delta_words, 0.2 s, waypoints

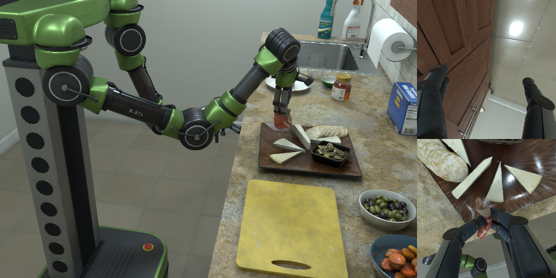R 245 542 1190, 0 100 -1, -47 -1 -88, 0, tips 0 -4 144, 12 4 146, -12 5 146. L 131 971 1797, 38 88 28, -92 33 22, 126, tips 0 75 145, 12 -74 147, -12 -74 147. Camera 1565, 1 48 88, 100 -2 0

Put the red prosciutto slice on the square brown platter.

R right 4 down 8 away 48 ccw 7t500524485i500480489m500481490 L right 0 tipaway 0
